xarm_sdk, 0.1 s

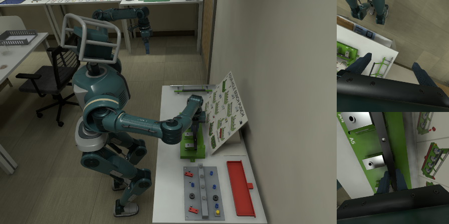R 493 -139 52, 0 1 -100, 98 -21 0, 18. L 304 321 356, 0 0 -100, 0 100 0, 110. Base. Camera 217 -1004 1007, 11 73 -67, 98 -19 -4
right.set_servo_cartesian([493.4, -139.2, 51.8, 179.9, -0.8, 78.0])
right.set_gripper_position(137)
left.set_servo_cartesian([304.5, 320.7, 355.9, 180.0, 0.0, -180.0])
left.set_gripper_position(850)
base.move(0.0, 0.0, 0.0)

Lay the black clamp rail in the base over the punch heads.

right.set_servo_cartesian([493.3, -139.2, 49.0, 179.8, -0.8, 78.0])
right.set_gripper_position(75)
left.set_servo_cartesian([304.3, 320.8, 355.9, 180.0, 0.0, -180.0])
base.move(-0.1, -0.2, 0.0)
